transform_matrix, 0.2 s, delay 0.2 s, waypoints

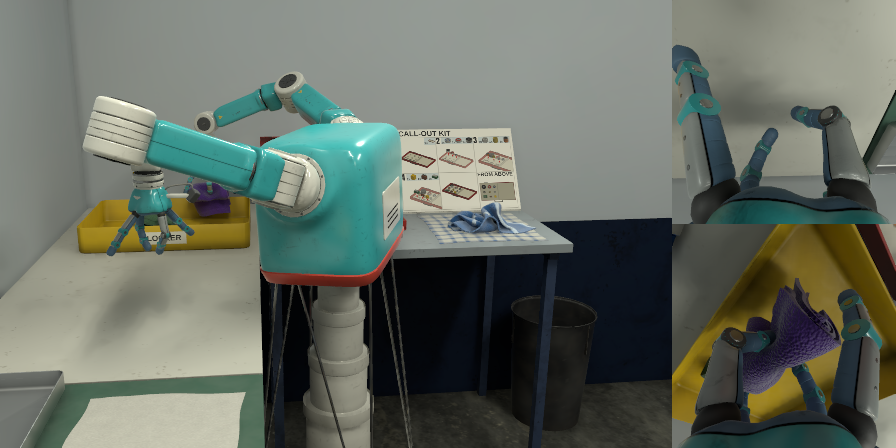R 535 -461 112, -1 1 -100, -36 93 1, 15, tips 0 -20 121, 75 0 122, 0 8 118, -76 0 122. L 325 256 160, 0 0 -100, -90 43 0, 25, tips 0 19 123, 95 0 110, 0 -19 123, -96 0 109. Base. Camera -384 1455 573, 25 -93 -26, -97 -26 0
right matrix: -0.932 -0.362 -0.009 0.535 -0.362 0.932 0.008 -0.461 0.005 0.011 -1.000 0.112; gripper: 0.015; thumb: 0.000 -0.020 0.121; index: 0.075 0.000 0.122; middle: 0.000 0.008 0.118; ring: -0.076 0.000 0.122
left matrix: -0.433 -0.901 -0.002 0.325 -0.901 0.433 -0.003 0.256 0.004 0.001 -1.000 0.160; gripper: 0.025; thumb: 0.000 0.019 0.123; index: 0.095 0.000 0.110; middle: 0.000 -0.019 0.123; ring: -0.096 0.000 0.109
base: 0.000 0.000 0.000

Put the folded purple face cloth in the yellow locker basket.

right matrix: -0.931 -0.364 -0.006 0.539 -0.364 0.931 0.007 -0.468 0.003 0.009 -1.000 0.107; gripper: 0.001; thumb: 0.000 0.004 0.105; middle: 0.000 -0.020 0.094
left matrix: -0.440 -0.898 -0.001 0.326 -0.898 0.440 -0.004 0.257 0.004 0.000 -1.000 0.161; thumb: 0.000 0.020 0.123; index: 0.096 0.000 0.108; middle: 0.000 -0.020 0.123
